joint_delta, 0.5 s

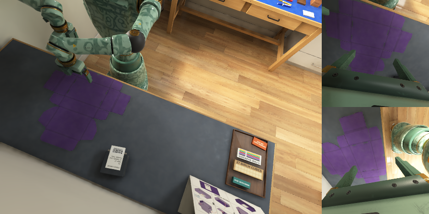R joints 115 28 -98 115 132 -100 22, 411 -76 1052, 6 2 -100, -100 -6 -6, 110. L joints 105 13 -90 73 134 -114 100, 545 51 1048, 0 -1 -100, -5 100 -1, 110. Torso joints 319. Base. Camera 848 529 1780, -39 -5 -92, -36 93 10

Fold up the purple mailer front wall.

R529502498526505503521500 L533514487544505516521500 T456 B500500500
